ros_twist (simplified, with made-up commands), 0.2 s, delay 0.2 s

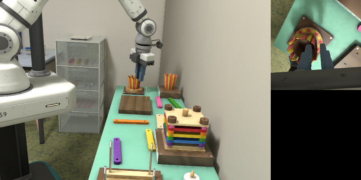R 134 516 758, -12 2 -99, 99 2 -12, 15. Camera 932 -148 1040, -74 60 -31, 61 79 5

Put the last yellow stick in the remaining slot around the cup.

twist: {linear: {x: 0.020, y: -0.006, z: 0.077}, angular: {x: 0.05, y: 0.01, z: 0.09}}
gripper: {position: 0.015}
